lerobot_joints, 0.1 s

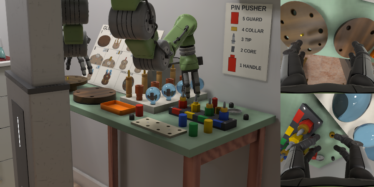R joints -34 11 26 71 124 132 104, 492 47 68, 11 -7 -99, 51 86 0, 35, tips 18 -26 146, 18 26 147, -18 26 147, -18 -26 146. L joints 69 -32 62 86 66 -155 107, 195 494 109, 0 0 -100, 34 -94 0, 126, tips 18 74 147, 18 -74 147, -18 -74 147, -18 74 147. Torso joints 748. Base. Camera -422 -1125 448, 49 84 -25, 86 -50 0
{"right_j1.pos": -34.4, "right_j2.pos": 10.8, "right_j3.pos": 26.5, "right_j4.pos": 70.7, "right_j5.pos": 124.0, "right_j6.pos": 132.5, "right_j7.pos": 104.1, "right_grip.pos": 28, "right_thumb_x.pos": 18.3, "right_thumb_y.pos": -25.9, "right_thumb_z.pos": 146.2, "right_index_x.pos": 18.4, "right_index_y.pos": 25.6, "right_index_z.pos": 146.5, "right_middle_x.pos": -18.4, "right_middle_y.pos": 26.4, "right_middle_z.pos": 146.9, "right_ring_x.pos": -18.4, "right_ring_y.pos": -26.2, "right_ring_z.pos": 146.1, "left_j1.pos": 68.7, "left_j2.pos": -31.8, "left_j3.pos": 61.5, "left_j4.pos": 85.7, "left_j5.pos": 65.8, "left_j6.pos": -154.7, "left_j7.pos": 107.1, "left_grip.pos": 100, "left_thumb_x.pos": 18.4, "left_thumb_y.pos": 74.0, "left_thumb_z.pos": 146.6, "left_index_x.pos": 18.4, "left_index_y.pos": -74.1, "left_index_z.pos": 146.5, "left_middle_x.pos": -18.4, "left_middle_y.pos": -74.1, "left_middle_z.pos": 146.5, "left_ring_x.pos": -18.4, "left_ring_y.pos": 74.1, "left_ring_z.pos": 146.5, "t1.pos": 747.7, "forward.pos": 0.0, "left.pos": 0.0, "turn_left.pos": 0.0}

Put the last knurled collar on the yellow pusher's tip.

{"right_j1.pos": -33.1, "right_j2.pos": 14.1, "right_j3.pos": 22.8, "right_j4.pos": 67.7, "right_j5.pos": 131.4, "right_j6.pos": 122.8, "right_j7.pos": 95.0, "right_grip.pos": 27, "right_thumb_x.pos": 18.3, "right_thumb_y.pos": -24.9, "right_thumb_z.pos": 146.5, "right_index_x.pos": 18.4, "right_index_y.pos": 25.1, "right_index_z.pos": 146.5, "right_middle_x.pos": -18.4, "right_middle_y.pos": 25.3, "right_middle_z.pos": 146.6, "right_ring_x.pos": -18.4, "right_ring_y.pos": -25.4, "right_ring_z.pos": 146.6, "left_j1.pos": 68.8, "left_j2.pos": -31.9, "left_j3.pos": 61.6, "left_j4.pos": 85.8, "left_j5.pos": 65.8, "left_j6.pos": -154.7, "left_j7.pos": 107.0, "left_grip.pos": 100, "left_thumb_x.pos": 18.4, "left_thumb_y.pos": 74.0, "left_thumb_z.pos": 146.6, "left_index_x.pos": 18.4, "left_index_y.pos": -74.1, "left_index_z.pos": 146.5, "left_middle_x.pos": -18.4, "left_middle_y.pos": -74.1, "left_middle_z.pos": 146.5, "left_ring_x.pos": -18.4, "left_ring_y.pos": 74.1, "left_ring_z.pos": 146.5, "t1.pos": 747.7, "forward.pos": 0.0, "left.pos": 0.1, "turn_left.pos": 0.0}
